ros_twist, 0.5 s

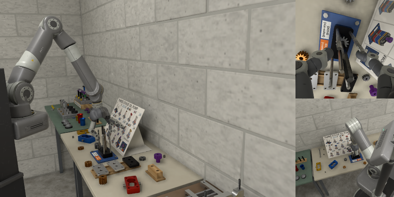R 447 -176 126, 10 -5 -99, 91 -40 11, 47, tips 0 -36 175, 30 124 157, 0 34 178, -30 124 157. Base. Camera -707 -1123 645, 86 47 -21, 48 -88 -3

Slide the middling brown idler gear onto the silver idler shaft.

twist: {linear: {x: 0.001, y: -0.001, z: 0.179}, angular: {x: -0.09, y: 0.09, z: -0.66}}
gripper: {position: 0.048}
thumb: {thumb_x: 0.000, thumb_y: 0.000, thumb_z: 0.000}
index: {index_x: 0.000, index_y: 0.000, index_z: 0.000}
middle: {middle_x: 0.000, middle_y: 0.000, middle_z: 0.000}
ring: {ring_x: 0.000, ring_y: 0.000, ring_z: 0.000}
cmd_vel: {linear: {x: 0.000, y: 0.000}, angular: {z: 0.000}}
